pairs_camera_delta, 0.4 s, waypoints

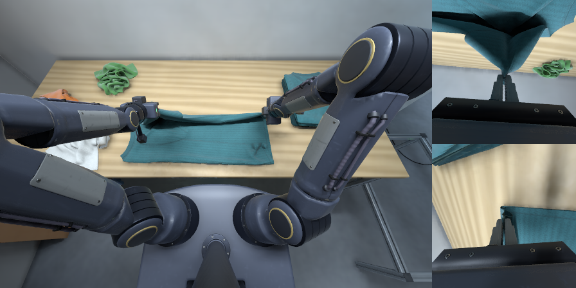R 237 -140 771, 0 -4 100, 0 100 4, 4. L -254 -153 644, 1 -40 92, -100 0 1, 4. Base. Head 0 63. Camera 1492, 0 -45 -89

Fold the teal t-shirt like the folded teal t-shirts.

R: position x=+0 y=+20 z=-1 rotation rx=+5.8 ry=-0.1 rz=+0.0 grip=-4 | L: position x=+0 y=+55 z=+1 rotation rx=-3.9 ry=+0.1 rz=+0.1 grip=+3 | base forward=+0 left=+0 turn_left=+0.0
